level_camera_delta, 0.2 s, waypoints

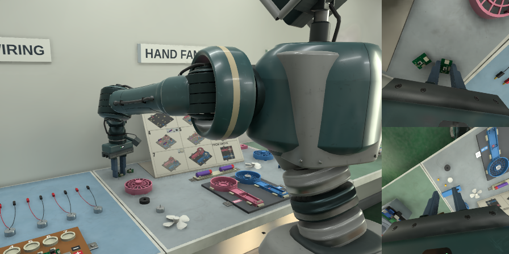R 469 186 1060, -1 100 0, -95 0 -31, 32. L -267 405 1052, 0 100 0, -60 0 -80, 24. Base. Camera 417, 0 21 98, 100 -1 0

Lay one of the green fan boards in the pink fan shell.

R500500500 L501499501500500500496 B500500500
